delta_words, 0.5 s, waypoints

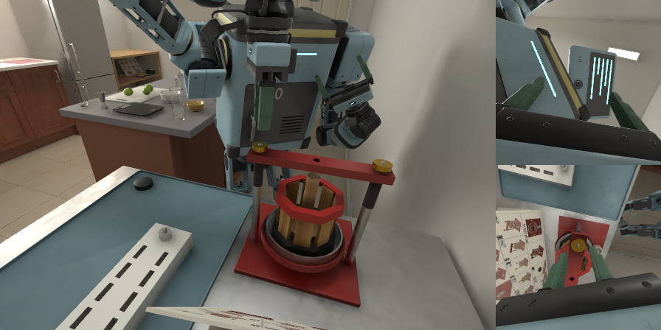R 29 141 409, 0 100 0, -11 0 99, 37. L 261 102 740, -61 -79 -3, 75 -56 -34, 110. Base. Camera 1337, 2 50 87, 100 -3 0

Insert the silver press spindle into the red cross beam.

R right 0 L right 0 B491508418
